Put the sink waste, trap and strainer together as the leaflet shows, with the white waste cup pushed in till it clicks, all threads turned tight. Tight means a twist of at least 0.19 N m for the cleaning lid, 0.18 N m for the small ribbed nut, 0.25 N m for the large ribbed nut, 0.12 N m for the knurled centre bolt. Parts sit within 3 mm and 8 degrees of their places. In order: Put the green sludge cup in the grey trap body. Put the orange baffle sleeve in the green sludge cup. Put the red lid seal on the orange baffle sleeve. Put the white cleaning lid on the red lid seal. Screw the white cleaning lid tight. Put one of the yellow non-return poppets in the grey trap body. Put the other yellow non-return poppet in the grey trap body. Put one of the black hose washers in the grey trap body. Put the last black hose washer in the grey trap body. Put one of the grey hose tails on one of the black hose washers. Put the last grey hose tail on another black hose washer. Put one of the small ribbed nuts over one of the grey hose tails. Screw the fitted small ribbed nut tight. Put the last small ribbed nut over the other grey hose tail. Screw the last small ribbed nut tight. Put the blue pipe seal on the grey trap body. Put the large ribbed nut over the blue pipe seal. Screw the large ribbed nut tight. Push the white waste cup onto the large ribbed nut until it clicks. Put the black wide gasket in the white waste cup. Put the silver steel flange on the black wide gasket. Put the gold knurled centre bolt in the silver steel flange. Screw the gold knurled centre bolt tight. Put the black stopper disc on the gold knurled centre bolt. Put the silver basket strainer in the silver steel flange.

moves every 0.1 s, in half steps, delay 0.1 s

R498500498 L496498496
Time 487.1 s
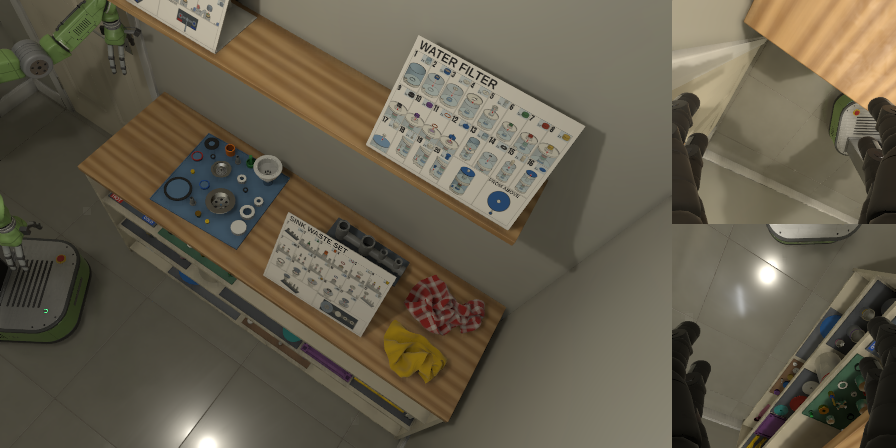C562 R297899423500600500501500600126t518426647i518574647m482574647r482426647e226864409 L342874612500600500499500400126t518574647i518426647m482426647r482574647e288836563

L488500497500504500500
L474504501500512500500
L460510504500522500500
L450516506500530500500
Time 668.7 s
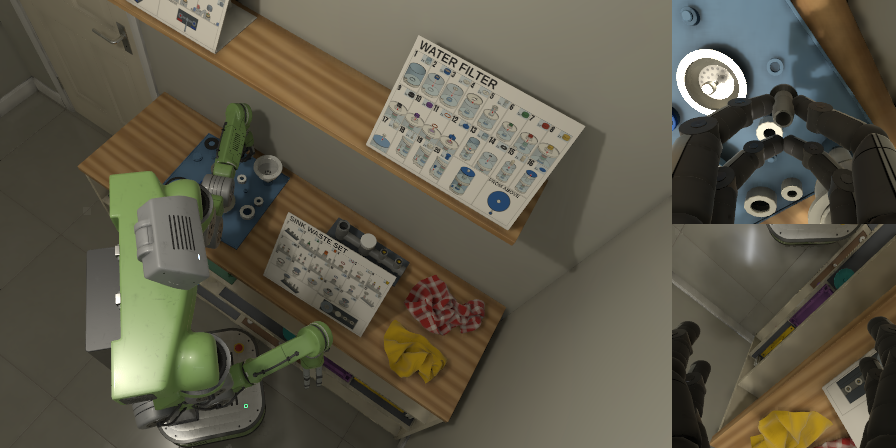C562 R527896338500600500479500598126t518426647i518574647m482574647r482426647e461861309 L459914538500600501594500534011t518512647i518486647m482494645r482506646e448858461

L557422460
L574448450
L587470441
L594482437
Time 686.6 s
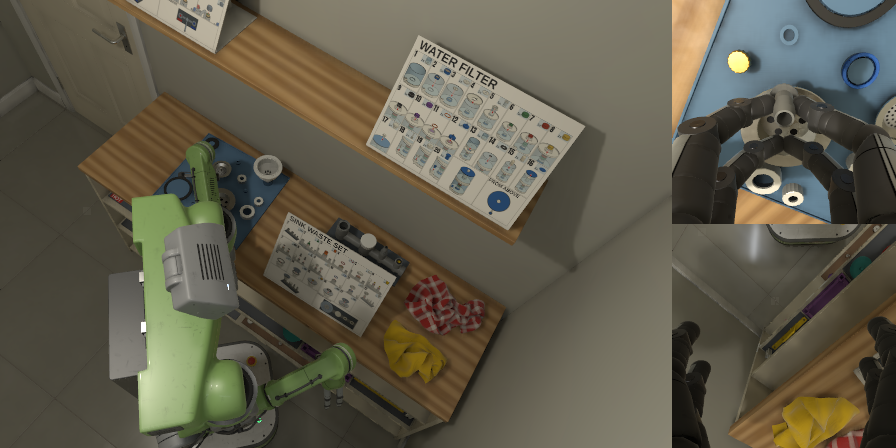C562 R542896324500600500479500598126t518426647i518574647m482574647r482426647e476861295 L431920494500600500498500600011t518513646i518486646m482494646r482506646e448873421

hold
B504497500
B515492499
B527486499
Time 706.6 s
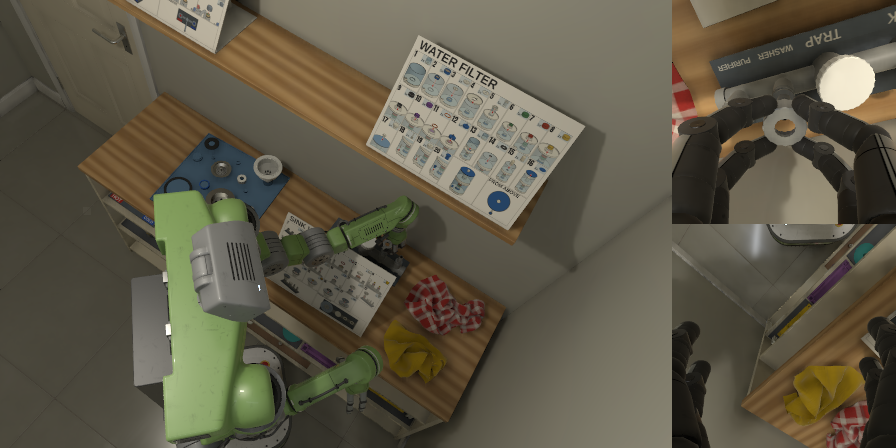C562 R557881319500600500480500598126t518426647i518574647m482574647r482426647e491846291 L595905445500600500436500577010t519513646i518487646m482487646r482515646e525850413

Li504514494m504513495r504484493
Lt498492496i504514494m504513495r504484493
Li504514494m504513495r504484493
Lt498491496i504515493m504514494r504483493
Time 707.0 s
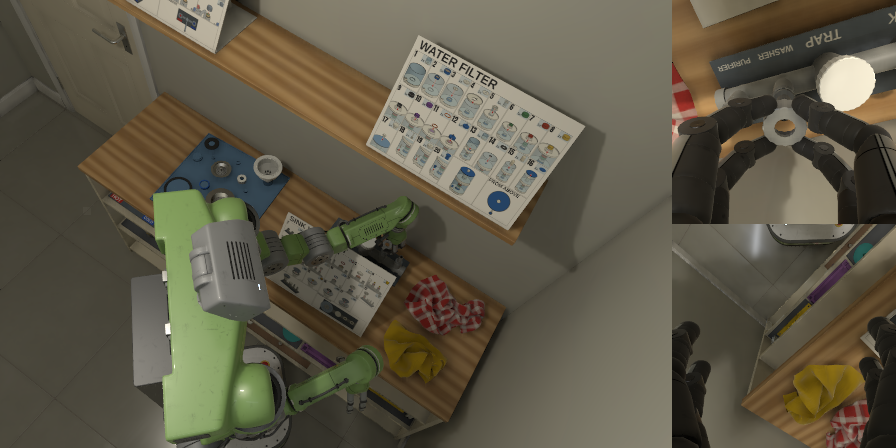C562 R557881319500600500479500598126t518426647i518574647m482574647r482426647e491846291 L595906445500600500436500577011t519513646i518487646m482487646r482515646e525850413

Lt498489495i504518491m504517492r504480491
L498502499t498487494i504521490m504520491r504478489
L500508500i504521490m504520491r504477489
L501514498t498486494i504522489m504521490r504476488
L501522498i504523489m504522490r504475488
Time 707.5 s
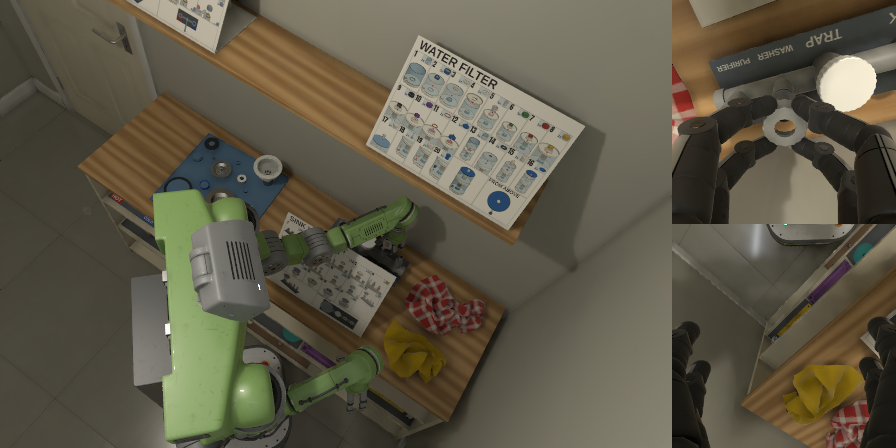C562 R557881319500600500479500598126t518426647i518574647m482574647r482426647e491846291 L596907445500600500436500577010t519513645i518487646m482487646r482514646e526850413

L499532498t498485493i504523488m504522489r504475487
L498536499t498486494i504523489m504522490r504475488
L496532499500500500500i504522489m504521490r504476488
L496526499t498487494i504522489m504521490r504476488
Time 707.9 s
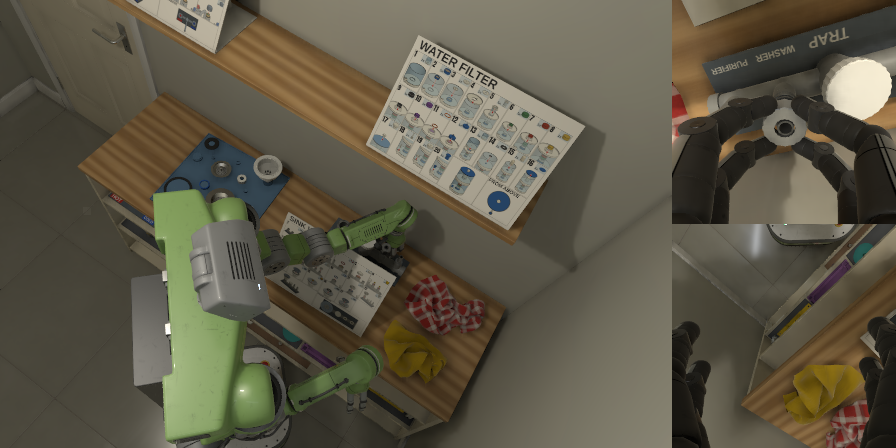C562 R557881319500600500479500598126t518426647i518574647m482574647r482426647e491846291 L596914445500600500436500577010t519512645i518487646m482487646r482514646e526852413

L498520499i504522490m504520491r504477489
L499514498500502500500i504521490m504520491r504477489
L499506498500512500500t498488494i504521490m504519491r504478489
L498500499501526498500i504521490m504519491r504478489
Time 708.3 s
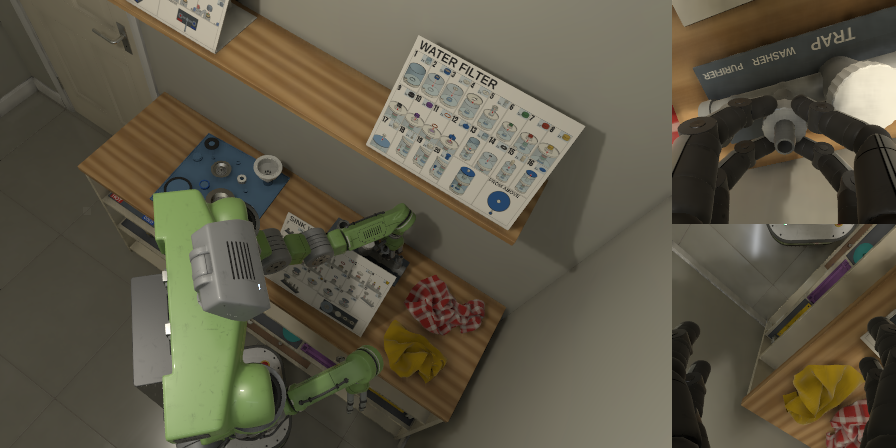C562 R557881319500600500479500598126t518426647i518574647m482574647r482426647e490846291 L596918445499600500436500577010t519512645i518487646m482487646r482514646e526852413

L498498499501548498500i504520490m504519491r504478489
L498498499500566500500t498487494i504521490m504520491r504477489
L498498499500584500500i504523489m504521490r504476488
L498498499500598500500t498486494i504523489m504522490r504475488
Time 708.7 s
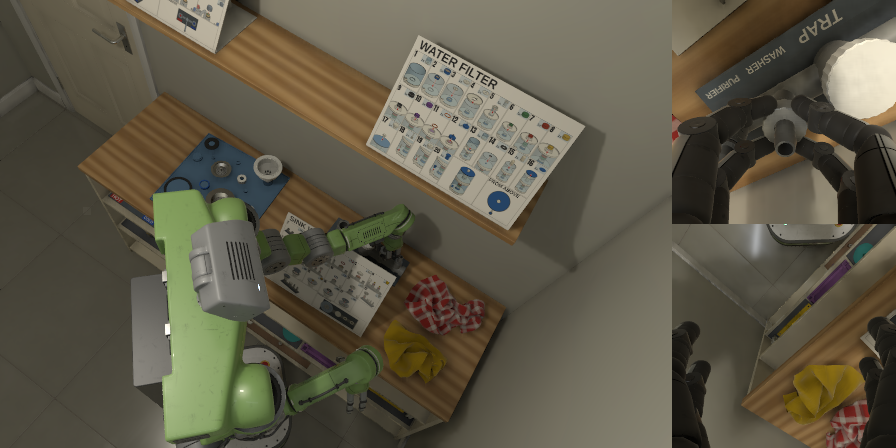C562 R557881319500600500479500598126t518426647i518574647m482574647r482426647e491846291 L596918445500600500472500596010t519512645i518487646m482487646r482514646e525852413

L498498499502606501500i504523489m504521490r504476488
L498498499502606501500i504523489m504521490r504476488
L498498499500606500500t497487494i504522489m504521490r504477488
L498498499500606500500t497488494i504521490m505520491r504478489
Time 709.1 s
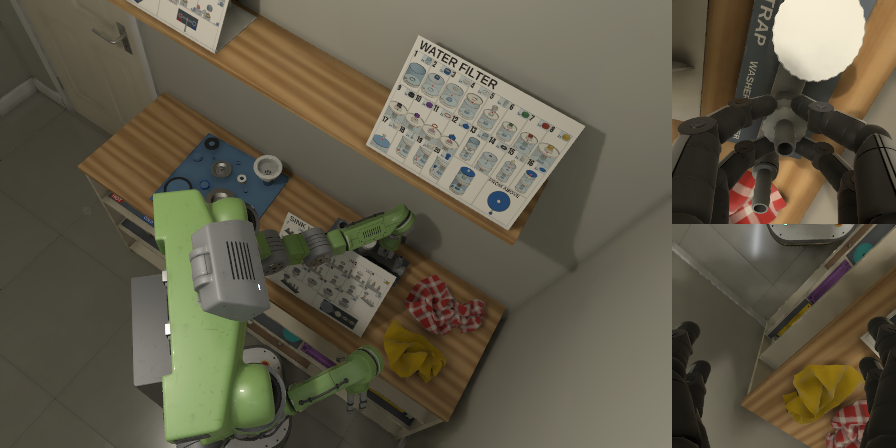C562 R557881319500600500479500598126t518426647i518574647m482574647r482426647e491846291 L596919445500600500546500589010t519512645i518487646m482487646r482514646e526851413

L498498499500606500500t497488495i505520491m505519492r505478490
L498498499500606500500i505520491m505519492r505479490
L498498499500606500500t498488495i505520491m505518492r505479490
L498498499502606499500t498489495i505519491m505518492r505479491
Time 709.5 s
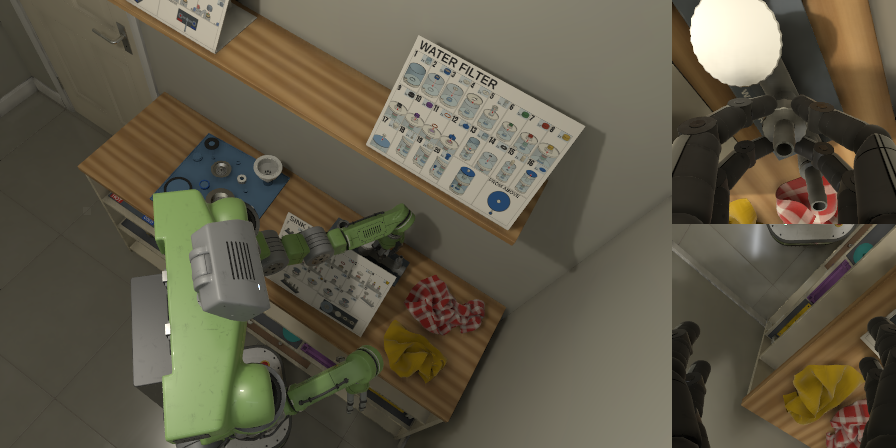C562 R557881319500600500479500598126t518426647i518574647m482574647r482426647e491846291 L596919445500600500592500539010t519513646i518487646m482487646r482514646e526850413

L498498499501606498500i505519491m505517492r505480491
L498498499500606500500i505518491m505517492r505481491
L498498499500604500500i505518492m505516493r505481492
L498498499500604500500t498490495i505518492m505516493r505481491
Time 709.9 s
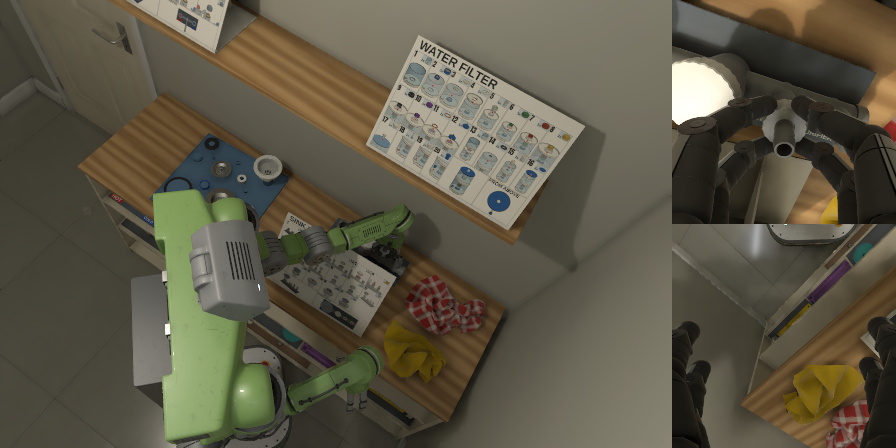C562 R557881319500600500479500598126t518426647i518574647m482574647r482426647e491846291 L596919445500600500589500454010t519513646i518487646m482487646r482514646e526848413

L498498499500606500500t498489495i505518491m505517492r505480491
L498498499501606498500i505518491m505517492r505480491
L498498499501606498500t498488494i505520490m505519491r505478489
L498498499500602500500t498487494i505521490m505520491r505477489
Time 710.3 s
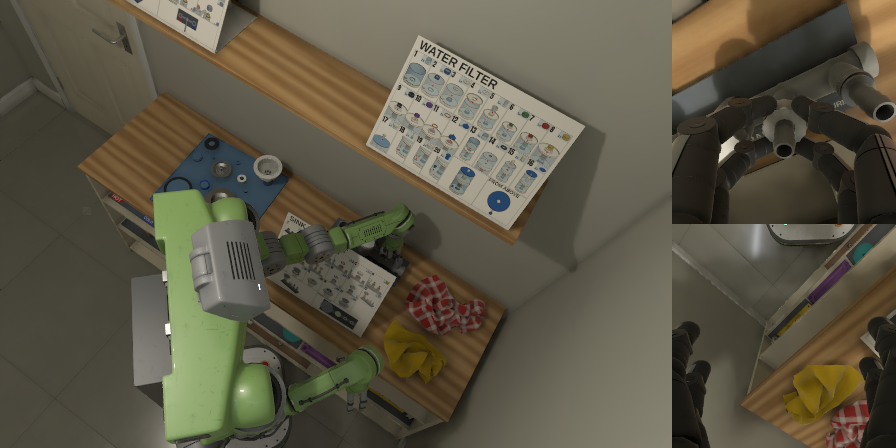C562 R557881319500600500479500598126t518426647i518574647m482574647r482426647e491846291 L596919446500600500532500405010t519513645i518487646m482487646r482514646e526846413

L499498498500566500500i505522490m505520491r505477489
L499496498500526500500t498486494i505522489m505521490r505476488
Li505522489m505521490r505476488
Lt498487494i505522489m505521490r505477488
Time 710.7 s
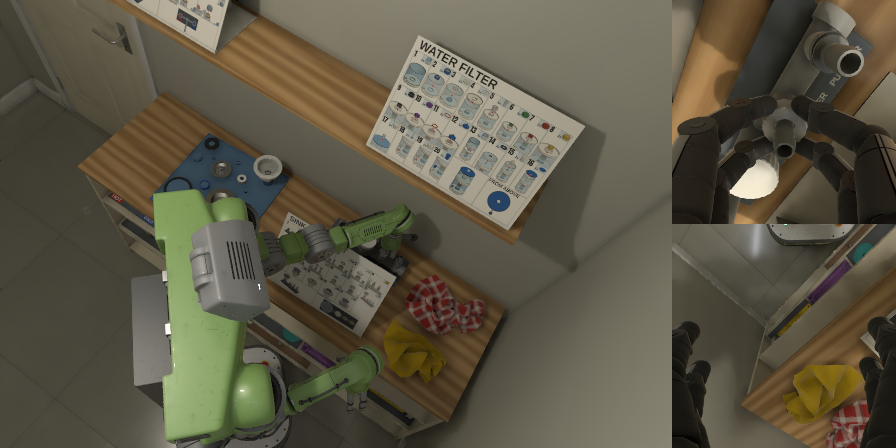C562 R557881319500600500479500598126t518426647i518574647m482574647r482426647e491846291 L596919446500600500492500400010t519513645i518487646m482487646r482514646e526845413

Li505521490m505520491r505477489
Lt497488494i505521490m505519491r505478489
Lt499493497i503512495m503511496r503487495
L498498499500498500500t500499500i500501500m500501500r500499500
L498498499500492500500t500501500i500499500m500499500r500501500
L498498499500484500500t500501500i500499500m500499500r500501500
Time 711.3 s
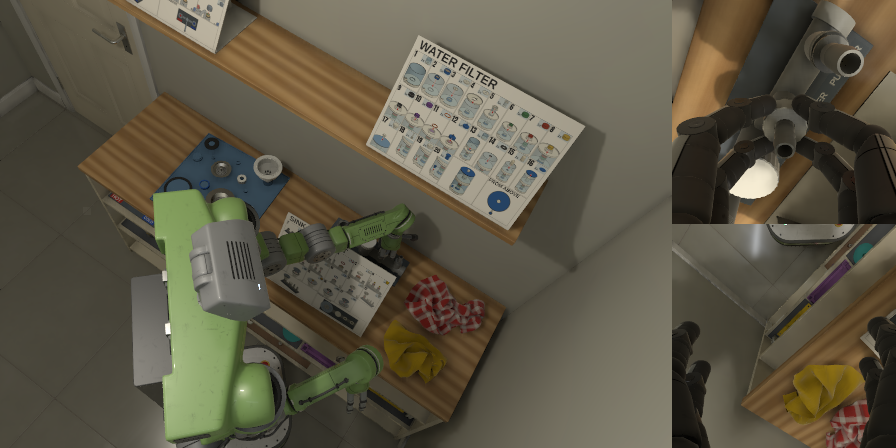C562 R557881319500600500479500598126t518426647i518574647m482574647r482426647e490846291 L596919446500600500495500400013t520514646i518485646m482486646r482516646e526845413

L499498498500468500500t499502499i500498499m500498499r500501499
L499498498500444500500t499502500i500498500m500498500r500502500
L498498499501422498500t499507500i500494500m500493500r500506500
L498498499501406498500t499508500i500493500m500493500r500507500
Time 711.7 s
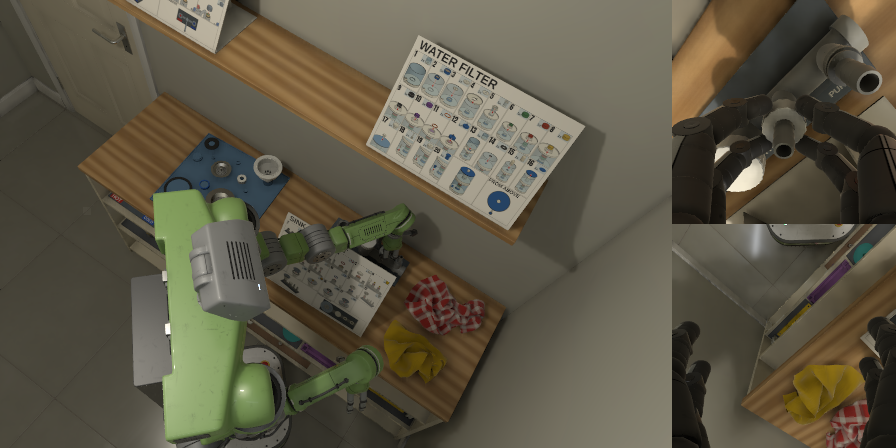C562 R557881319500600500479500598126t518426647i518574647m482574647r482426647e491846291 L596919446500600500533500405019t519517646i518482646m482482646r482519646e526847413

L497498497500396500500t500506500i500494500m500493500r500508500
L497498497500392500500i500497500m500497500r500503500
L499498498500392500500t500500501r500500501
L498500499500394500500
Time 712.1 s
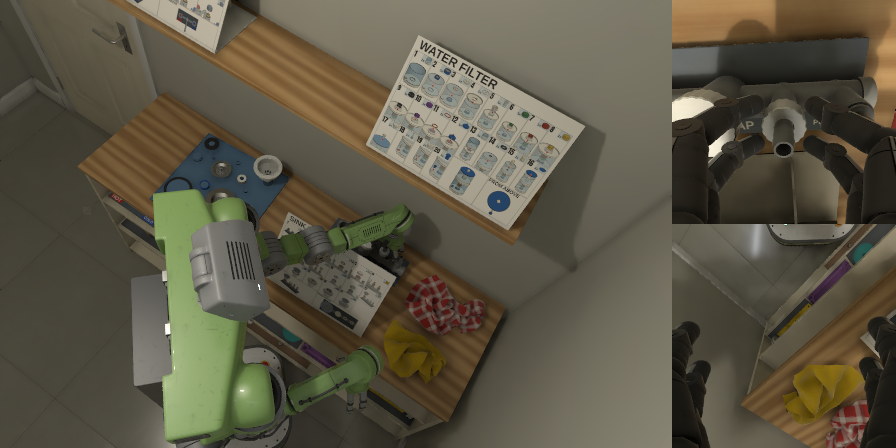C562 R557881319500600500479500598126t518426647i518574647m482574647r482426647e491846291 L596919445500600500590500456031t519523646i518477646m482476646r482525646e526849413

L498498499500392500500m500501500r500498500
L497500497500392500500
L499496498500392500500
L498498499500394500500
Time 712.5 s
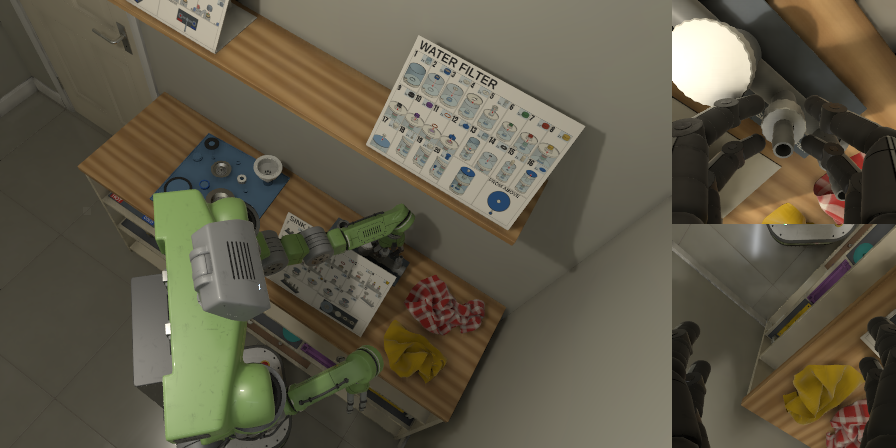C562 R557881319500600500479500598126t518426647i518574647m482574647r482426647e491846291 L596919445500600500594500533030t519523647i518477646m482477646r482523646e525850413

L498498499500392500500
L497498497500392500500
L497498497500392500500
L498498499500392500500
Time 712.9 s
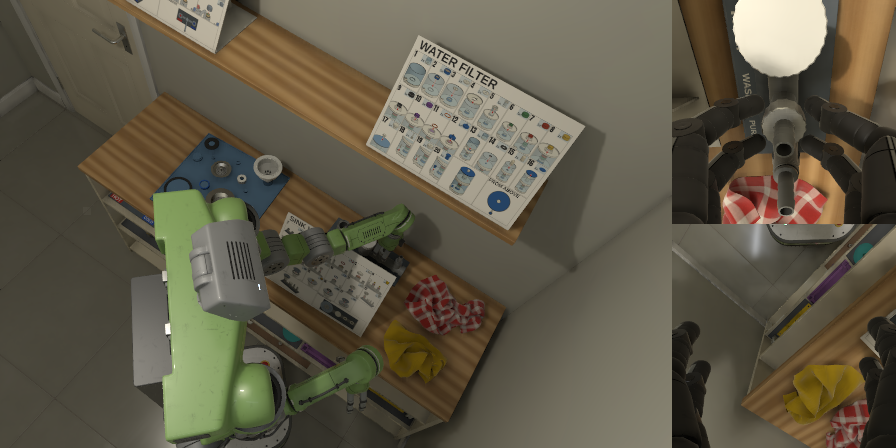C562 R557881319500600500479500598126t518426647i518574647m482574647r482426647e491846291 L596919445500600500542500591030t519523647i518477646m482477646r482523646e525851413

L498498499500394500500
L500496500500394500500
L499498498500392500500
L499498498500392500500
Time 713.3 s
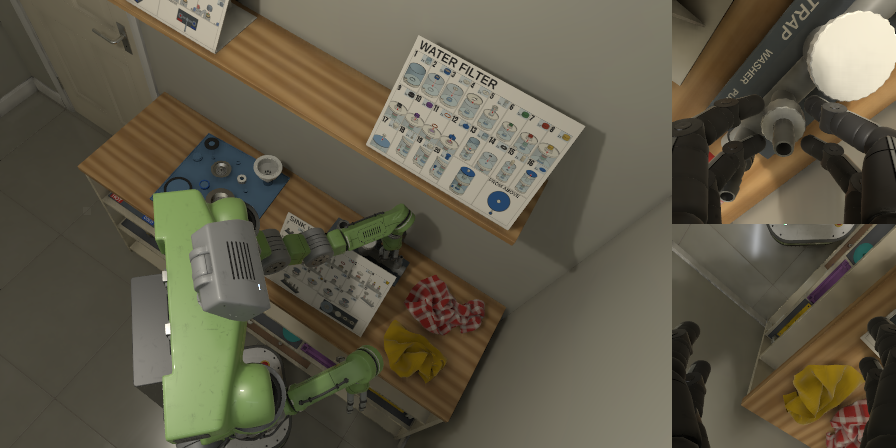C562 R557881319500600500479500598126t518426647i518574647m482574647r482426647e491846291 L596918446500600500465500594030t519523647i518477646m482477646r482523646e526852413

L497500497500392500500
L498496499500392500500
L498498499500394500500
L498498499500394500500
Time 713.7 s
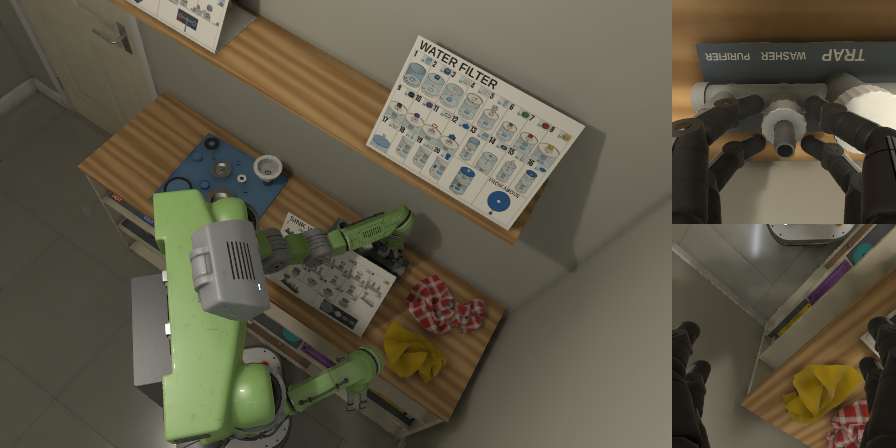C562 R557881319500600500479500598126t518426647i518574647m482574647r482426647e491846291 L596918445500600500409500541030t519523647i518477646m482477646r482523646e526852413

L496500499500392500500
L498498499501392498500
L498496499501392498500
L499498498500392500500
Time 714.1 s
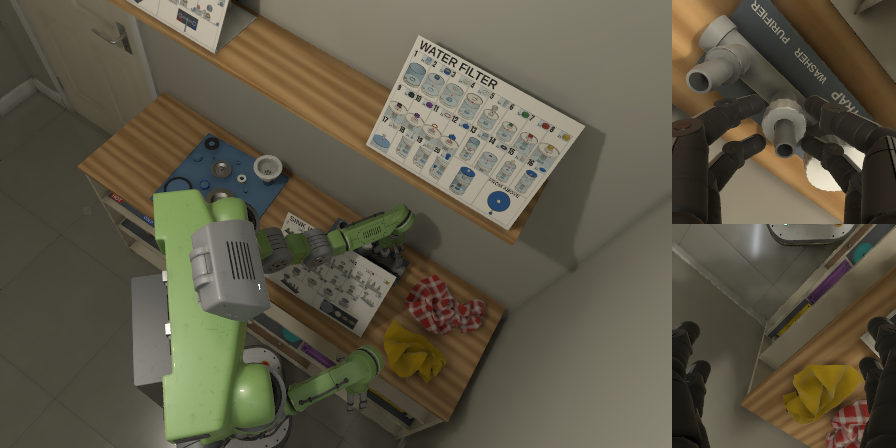C562 R557881319500600500479500598126t518426647i518574647m482574647r482426647e491846291 L596919445500600500407500463030t519523647i518477646m482477646r482523646e525853413

L499498498500412500500
L499498498500454500500
L496498499
hold
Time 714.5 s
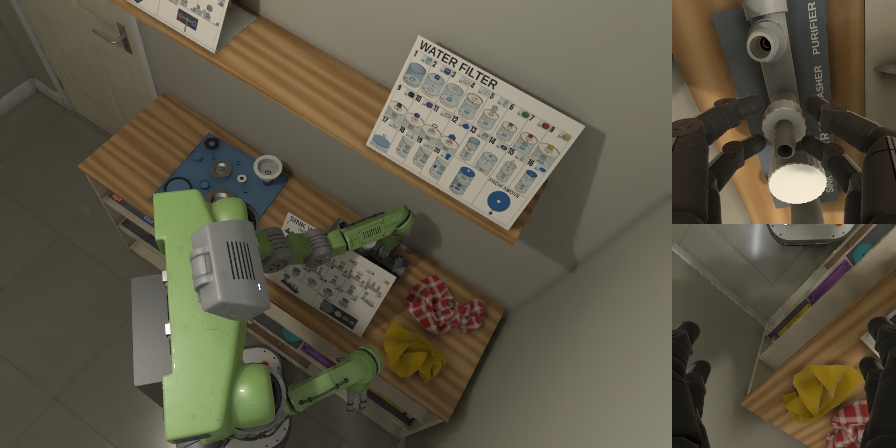C562 R557881319500600500479500598126t518426647i518574647m482574647r482426647e491846291 L596919445500600500429500429030t519523647i518477646m482477646r482523646e526853413

hold
L499498498500502500500t500495500i500504500m500504500r500495500
L499498498500508500500t500489500i500509500m500510500r500490500
L498498499500520500500t500489500i500511500m500511500r500489500
L498498499500536500500t500494500i500509500m500504500r500495500
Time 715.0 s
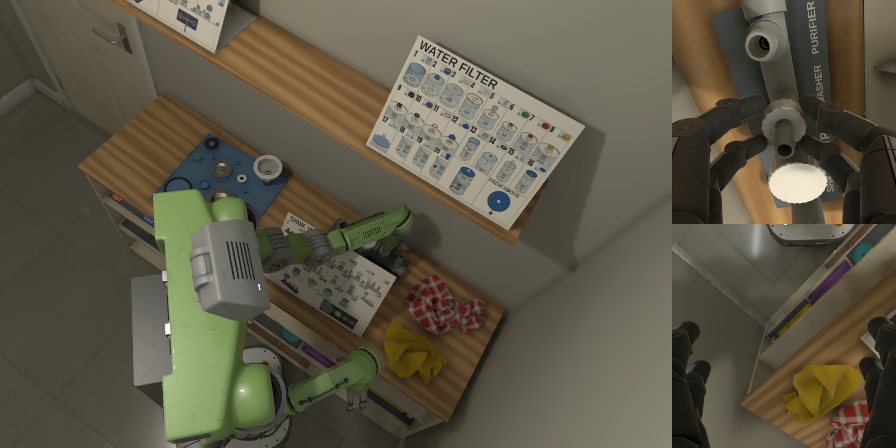C562 R557881319500600500479500598126t518426647i518574647m482574647r482426647e491846291 L596919445500600500426500433019t519516647i518482646m482482646r482517647e526853413

L498498499500560500500t500498499i500501500r500498499
L498500499500582500500t500492496i500509496m500510496r500488495
L498500499500596500500t500485493i500519491m500520491r500478490
L498498499500604500500t499481491i500526487m500526487r500473487
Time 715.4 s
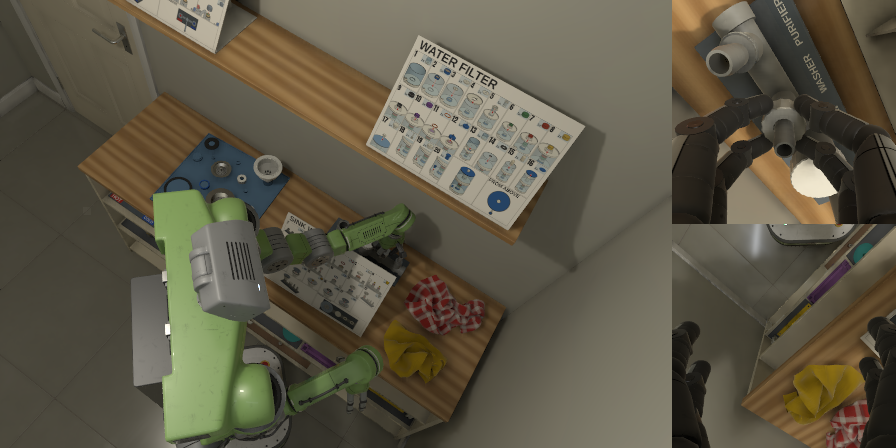C562 R557881319500600500479500598126t518426647i518574647m482574647r482426647e491846291 L596919445500600500406499467015t519514647i518484647m482484646r482516647e526853413

L498498499500606500500
L498496499500608500500m500524489
L499496498500608500500t499484492m500523489
L499496498500608500500i500524488
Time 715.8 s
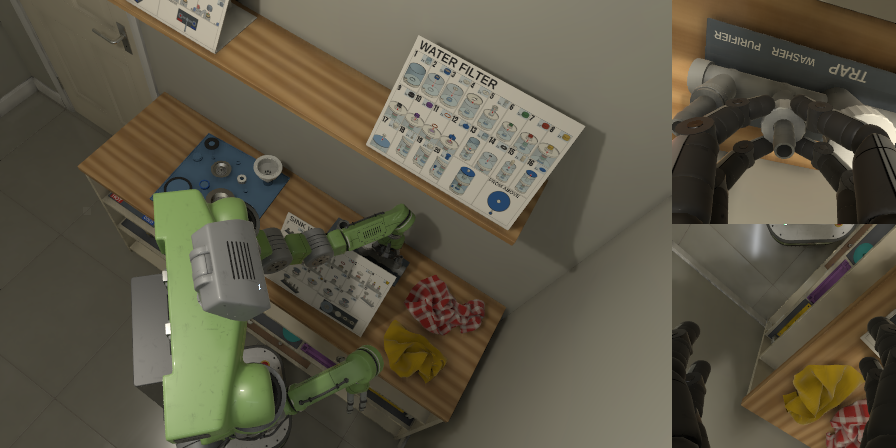C562 R557881319500600500479500598126t518426647i518574647m482574647r482426647e491846291 L596919445499600500409500542011t519512646i518485646m482486645r482514646e526852413

L499496498500608500500
L499496498500608500500
L499496498500608500500
L498496499500608500500
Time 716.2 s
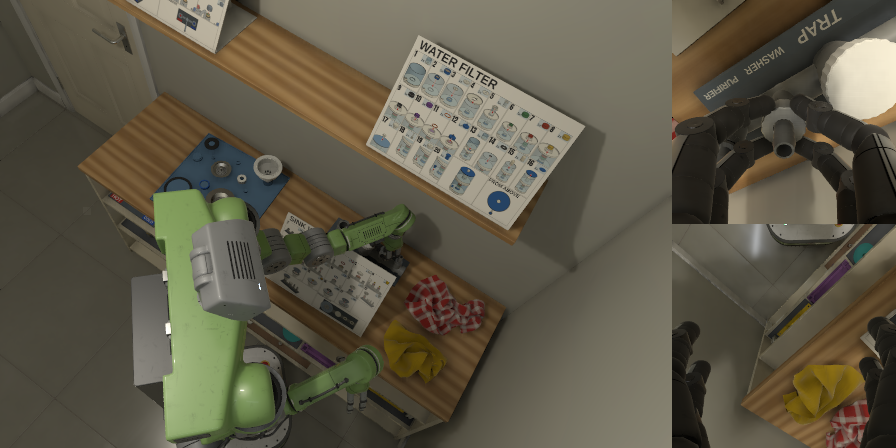C562 R557881319500600500479500598126t518426647i518574647m482574647r482426647e490846291 L596919445499600500477500597011t520512646i518485646m482486645r482514646e526851413

L498496499500608500500
L498496499500608500500
L499496498500608500500
L496496499500608500500
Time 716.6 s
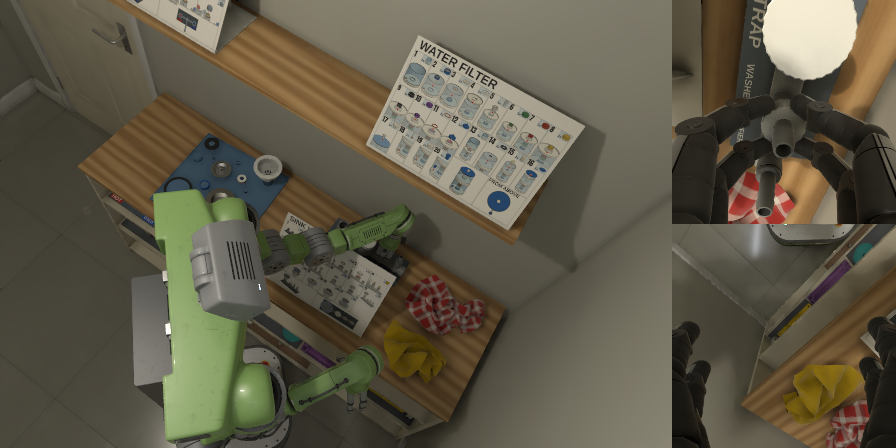C562 R557881319500600500479500598126t518426647i518574647m482574647r482426647e490846291 L596919445499600500553500585011t520512646i518485646m482486645r482514646e526850413

L496496499500608500500
L498496499500608500500
L498496499500608500500
L498496499500608500500
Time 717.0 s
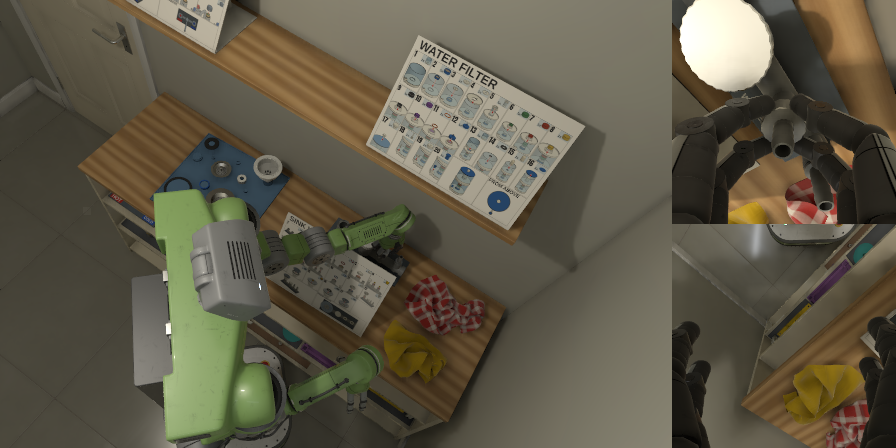C562 R557881319500600500480500598126t518426647i518574647m482574647r482426647e490846291 L596919445500600500595500531011t520512646i518485646m482486645r482514646e526850413

L498496499500608500500
L498496499500608500500
L498496499500608500500
L498496499500608500500
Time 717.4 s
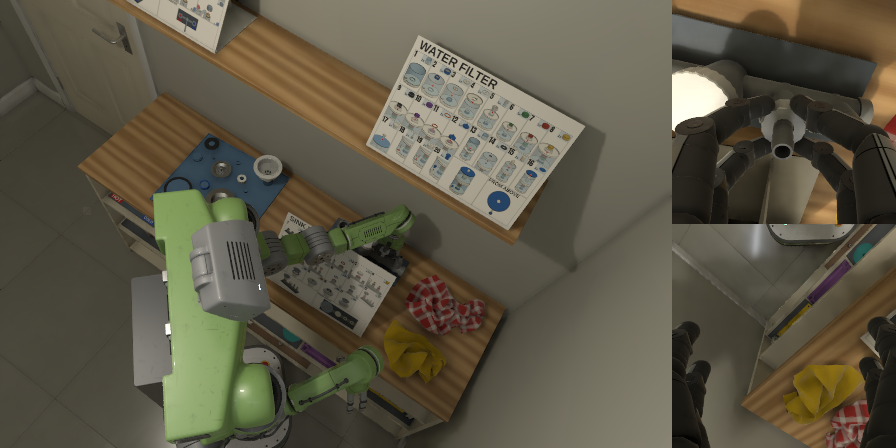C562 R557881319500600500479500598126t518426647i518574647m482574647r482426647e490846291 L596919445500600500588500453010t520512646i518485646m482486645r482514646e526848413

L498496499498608499500
L498496499498608499500
L498496499500608500500t498485493i501524488m501523489r501475487
L498496499501600498500i501524488m501523489r501475488
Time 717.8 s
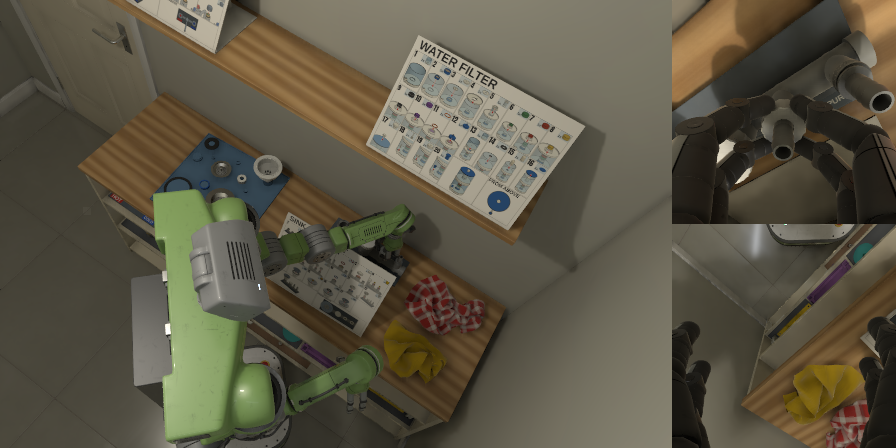C562 R557881319500600500479500598126t518426647i518574647m482574647r482426647e491846291 L596919445500600499519500402010t520512646i518485646m482487645r482514646e526846413

L498496499501564498500i501524488m501522489r501475487
L498496499500524500500i501524488m501522489r501475487
Li501524488m501522490r501475488
Lt498487494i502521490m502519491r502479490
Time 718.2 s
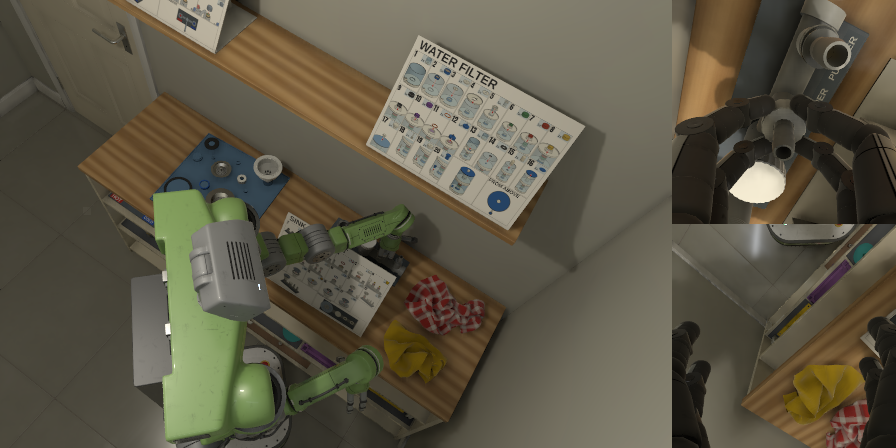C562 R557881319500600500479500598126t518426647i518574647m482574647r482426647e491846291 L596919445500600500480500402011t520512646i518485646m482486645r482514646e526845413

Lt499493497i501513495m501512496r501487495
L498496499500498500500t500497499i500505499m500504499r500495499
L498496499500496500500t500500499i500499500m500499500r500499500
L498498499500488500500t500500499i500499500r500500499
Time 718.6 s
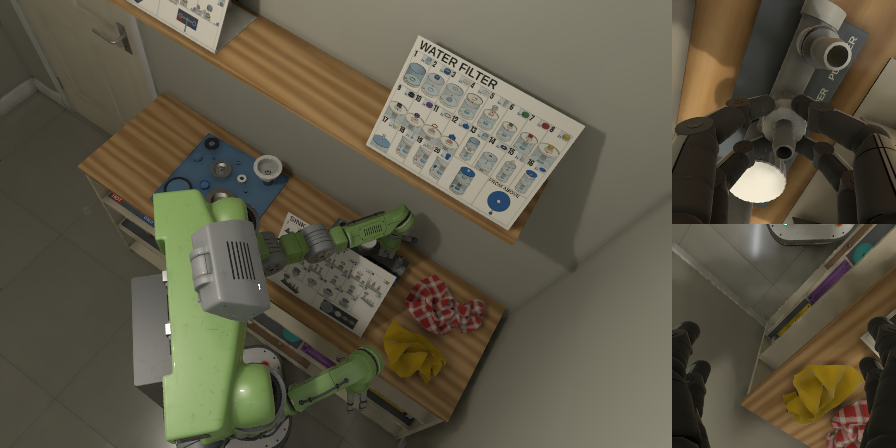C562 R557881319500600500479500598126t518426647i518574647m482574647r482426647e491846291 L596919445500600500481499402013t520513646i518485646m482485646r482515647e526845413

L498498499500474500500t500501499i500498499m500499499r500501499
L498498499500452500500t500501499i500498499m500499499r500502499
L499498498501430498500t500506500i500494500m500495500r500505500
L499498498502410499500t499508500i500493500m500492500r500507500
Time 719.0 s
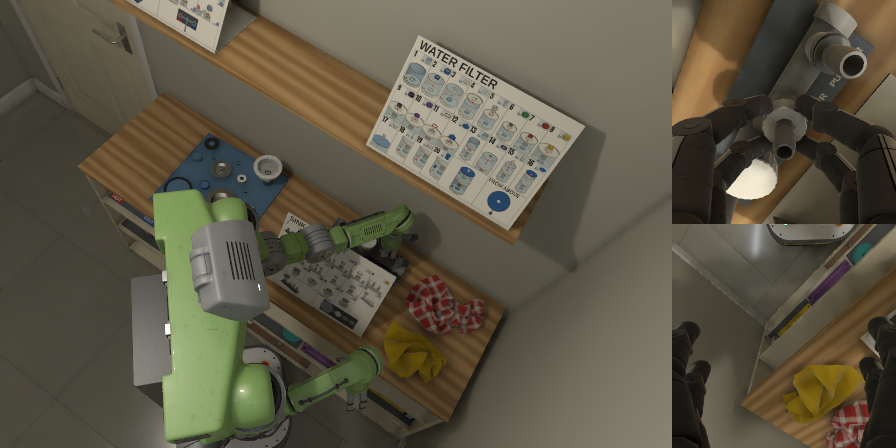C562 R557881319500600500479500598126t518426647i518574647m482574647r482426647e491846291 L596919446500600499501499400017t520516646i518483646m482483646r482517646e526845413

L497498497500396500500t499507501i500495501m500492501r500507500
L498498499500390500500t499503501i500498501m500496501r500503501
L498498499500390500500m500500501
L497498497500390500500r500499500
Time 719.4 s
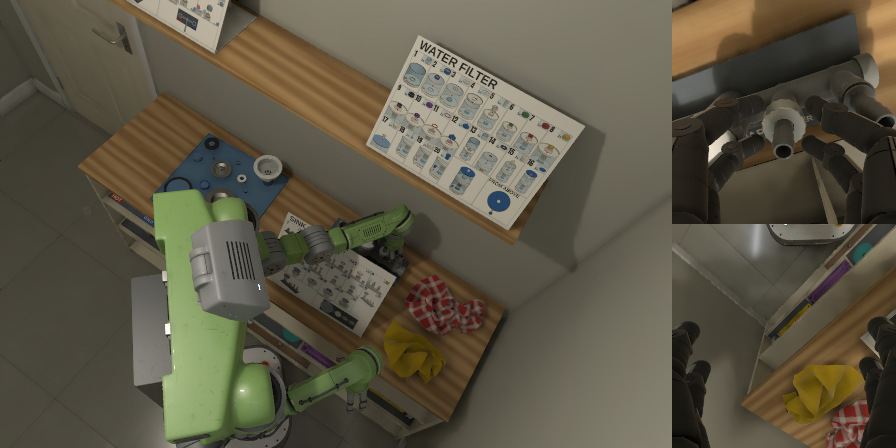C562 R557881319500600500479500598126t518426647i518574647m482574647r482426647e491846291 L596919446500600500574500433031t519524647i518477646m482475647r482524647e526848413

L497500497500390500500
L498500499500390500500
L498498499500390500500
L496498499500390500500
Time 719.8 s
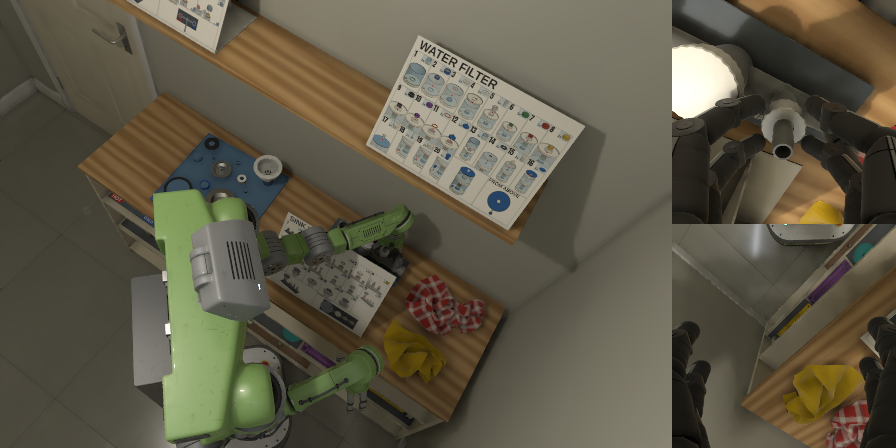C562 R557881319500600500479500598126t518426647i518574647m482574647r482426647e491846291 L596919446500600500600500498030t519523647i518478647m482477647r482523646e526849413

L497498497500390500500
L499498498500392500500
L499498498500390500500
L498498499500390500500
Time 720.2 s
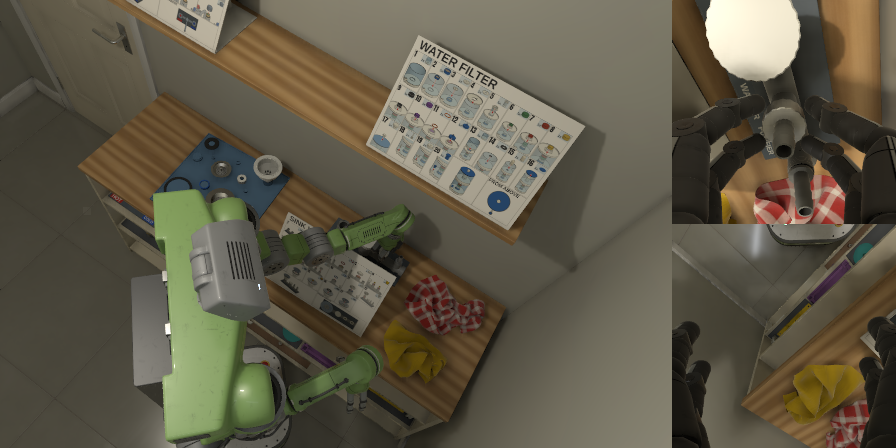C562 R557881319500600500479500598126t518426647i518574647m482574647r482426647e491846291 L596919445500600500571500571030t519523647i518477647m482477647r482523646e526851413

L498498499500390500500
L498498499500390500500
L499498498500390500500
L499496498500392500500
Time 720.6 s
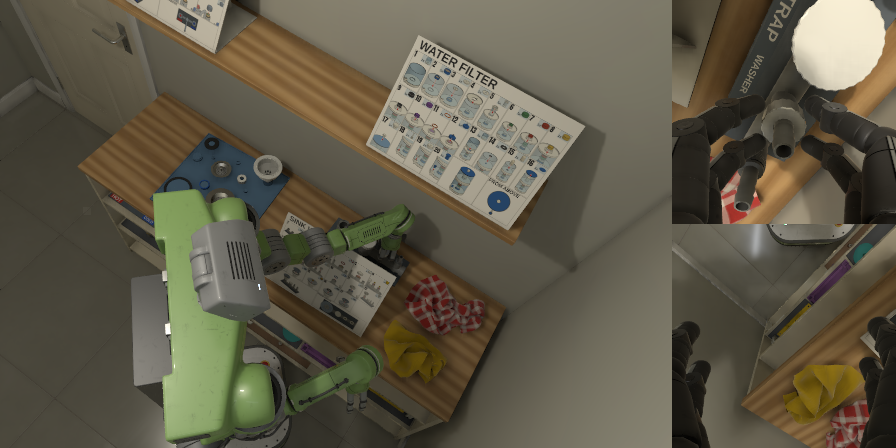C562 R557881319500600500479500598126t518426647i518574647m482574647r482426647e491846291 L596919446500600500487500599030t519523647i518477647m482477647r482523646e526852413

L497498497500392500500
L498498499500390500500
L498498499500390500500
L498498499500390500500
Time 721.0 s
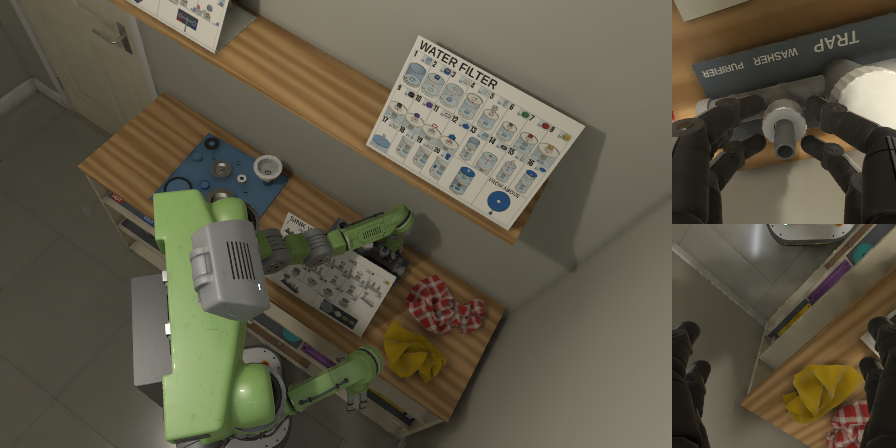C562 R557881319500600500479500598126t518426647i518574647m482574647r482426647e491846291 L596919445500600500419500559030t519523647i518477647m482477647r482523646e526852413

L498498499500390500500
L498498499500390500500
L498498499502390501500
L496498499502390501500
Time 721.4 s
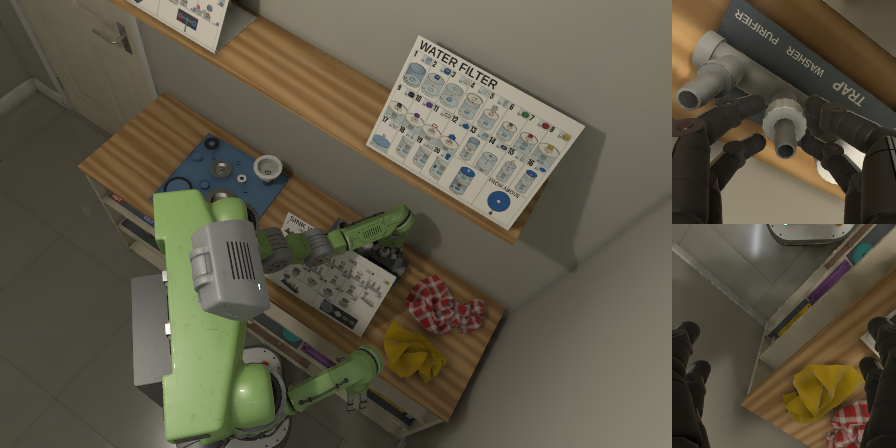C562 R557881319500600500479500598126t518426647i518574647m482574647r482426647e491846291 L596919445500600499400500492030t519523647i518477647m482477647r482523646e526853413

L499498498501398498500
L497498497501436498500
L496498499500476500500
hold
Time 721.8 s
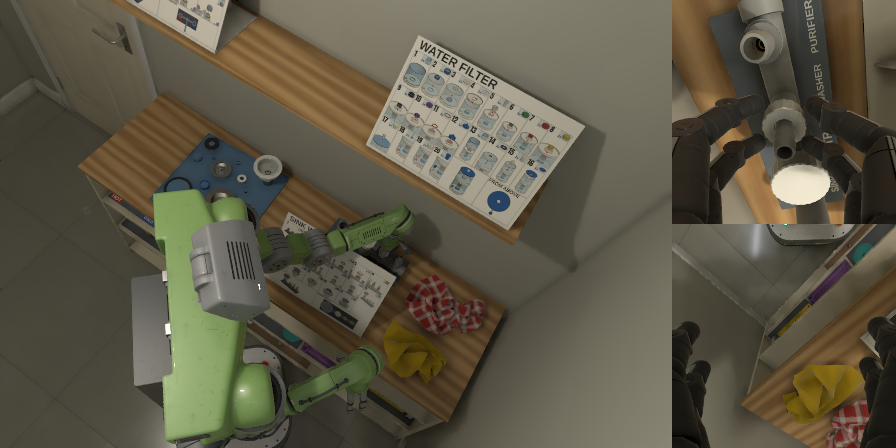C562 R557881319500600500479500598126t518426647i518574647m482574647r482426647e491846291 L596919445500600500428500430030t519523647i518477647m482477647r482523646e525853413

hold
L499498498500504500500t500496500i500503500m500504500r500498500
L499498498500508500500t500491500i500509500m500509500r500492500
L499498498500520500500t500491500r500491500
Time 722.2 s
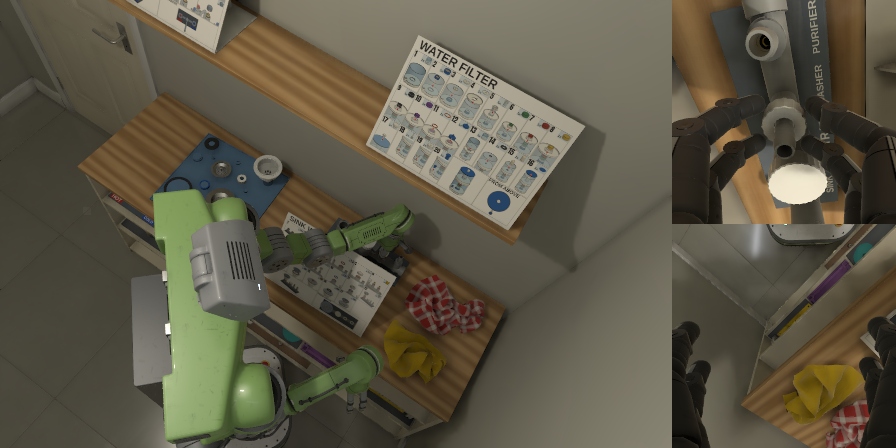C562 R557881319500600500479500598126t518426647i518574647m482574647r482426647e491846291 L596919445500600500428500431027t519521647i518478647m482478647r482522646e526853413

L498498499500536500500t500494498i500508497m500509497r500492498
L498498499500560500500t500490495i500515493m500516493r500485494
L498500499500580500500t499486493i500521490m500522489r500480490
L498498499500596500500t499488495i500516493m500517492r500484493
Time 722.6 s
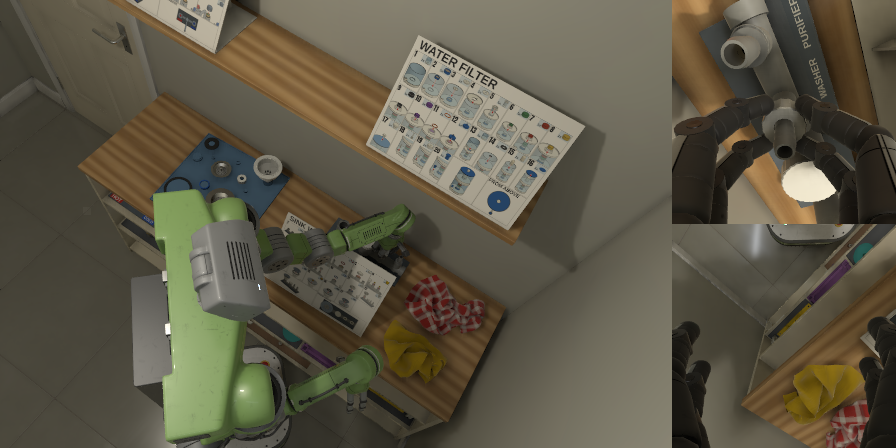C562 R557881319500600500479500598126t518426647i518574647m482574647r482426647e491846291 L596919445499600500409499459013t519515646i518485645m482485646r482515645e526853413

L496496499500604500500t499488495i500517493m500519492r500483493
L496496499500608500500t499486494i500520491m500521490r500480491
L496496499500608500500t499486493i500521490m500522489r500479490
L498496499500608500500t499486493
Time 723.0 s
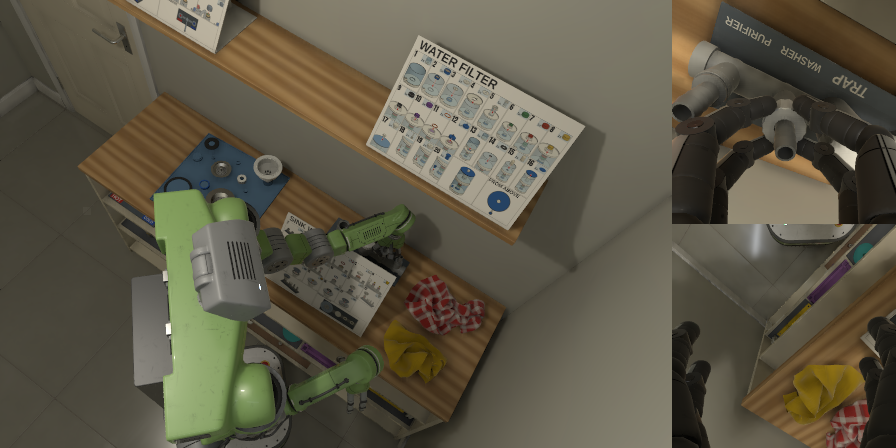C562 R557881319500600500480500598126t518426647i518574647m482574647r482426647e490846291 L596919445499600500406500534011t520513645i518486645m482486645r482514645e526853413

L498496499500608500500
L498496499500608500500
L498496499500608500500
L498496499500608500500
